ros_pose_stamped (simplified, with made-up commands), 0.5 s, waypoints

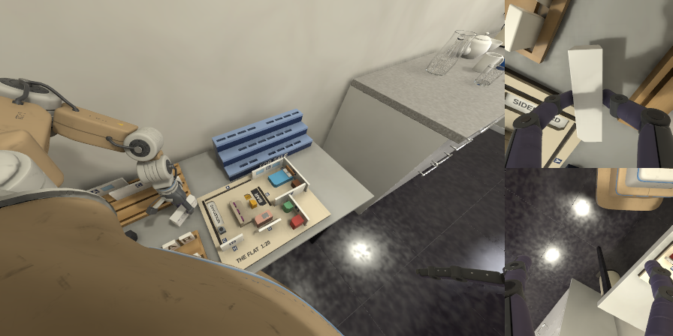R 281 -301 280, 0 0 -100, 0 100 0, 126, tips 0 -74 146, 0 74 147. L 207 391 68, 0 0 -100, -1 100 0, 23, tips 0 20 145, 0 -20 146. Base. Head 29 52. Camera 83 37 662, 54 30 -79, 48 -88 0
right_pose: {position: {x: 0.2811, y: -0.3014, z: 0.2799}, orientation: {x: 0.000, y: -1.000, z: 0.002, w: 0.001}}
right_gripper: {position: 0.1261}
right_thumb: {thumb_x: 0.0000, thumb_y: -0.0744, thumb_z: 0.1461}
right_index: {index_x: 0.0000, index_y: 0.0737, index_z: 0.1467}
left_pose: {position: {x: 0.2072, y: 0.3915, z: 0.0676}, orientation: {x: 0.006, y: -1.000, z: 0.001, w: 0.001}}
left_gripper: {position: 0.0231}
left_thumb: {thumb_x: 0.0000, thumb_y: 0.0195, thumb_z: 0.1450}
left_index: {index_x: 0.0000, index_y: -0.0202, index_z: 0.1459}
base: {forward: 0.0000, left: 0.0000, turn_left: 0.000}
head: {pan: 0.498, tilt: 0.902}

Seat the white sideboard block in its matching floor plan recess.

right_pose: {position: {x: 0.2813, y: -0.3016, z: 0.2797}, orientation: {x: 0.000, y: -1.000, z: 0.001, w: 0.002}}
right_index: {index_x: 0.0000, index_y: 0.0736, index_z: 0.1468}
left_pose: {position: {x: 0.2466, y: 0.3215, z: 0.0670}, orientation: {x: 0.375, y: -0.927, z: 0.003, w: -0.002}}
left_gripper: {position: 0.0085}
left_thumb: {thumb_x: 0.0000, thumb_y: -0.0074, thumb_z: 0.1320}
left_index: {index_x: 0.0000, index_y: 0.0200, index_z: 0.1239}
base: {forward: -0.0001, left: 0.0000, turn_left: 0.000}
head: {pan: 0.495, tilt: 0.903}
